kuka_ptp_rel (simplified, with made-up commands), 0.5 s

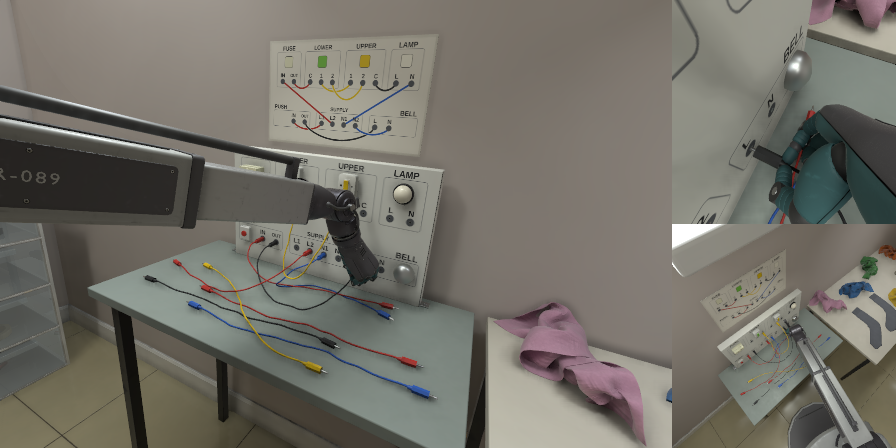R joints 1 79 182 -5 -53 83, 809 1 840, 28 52 -80, 35 -84 -42, 0, tips 17 40 103, 20 55 103, 7 33 78, -8 30 71, -17 31 62. Torso joints 667. Base. Camera 239 -446 1191, 70 65 -29, 70 -71 8

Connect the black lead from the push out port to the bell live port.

PTP_REL {A1 -0.44, A2 0.24, A3 8.5, A4 -0.23, A5 -0.29, A6 0.51}
GRIP(0.3)
SET_thumb({thumb_x 0.0, thumb_y 3.3, thumb_z -2.6})
SET_index({index_x 1.1, index_y -2.9, index_z -2.8})
SET_middle({middle_x 0.2, middle_y -0.8, middle_z -6.7})
SET_ring({ring_x 0.3, ring_y -0.7, ring_z -5.9})
SET_little({little_x 0.1, little_y 1.0, little_z -2.7})
